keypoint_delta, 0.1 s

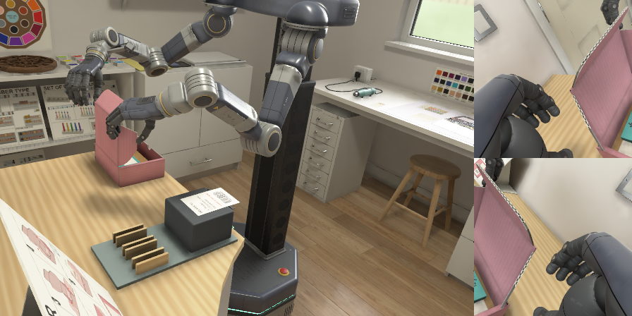R -391 398 1116, 9 93 -36, -24 -33 -91, 41, tips 15 19 124, 21 75 125, 4 75 125, -12 76 122, -28 77 109. L -227 397 901, -32 93 19, 94 33 -2, 41, tips 15 -19 125, 21 -75 126, 4 -75 126, -13 -75 122, -27 -77 109. Base. Camera 1389, 5 43 90, 99 -10 0

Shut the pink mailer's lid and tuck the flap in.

R516499480499500498499499499t500500500i500500500m500500500r500500500l500500500 L484500521505501501496498501t500500500i500500500m500500500r500500500l500500500 B500500500
